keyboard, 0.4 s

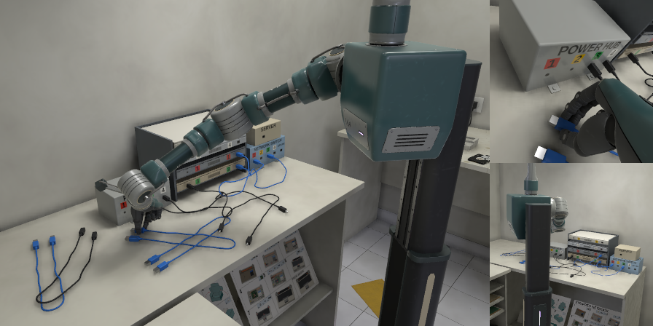R -319 623 1011, -18 98 3, 12 -1 99, 10, tips 15 35 124, 24 60 126, 7 61 125, -10 40 65, -21 39 58. Base. Camera 639, 0 38 92, 100 1 0

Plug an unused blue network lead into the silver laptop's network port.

> x10 thumb 0 -6 3 index 0 2 1 middle 0 2 1 ring 0 0 -2 little 1 0 -1
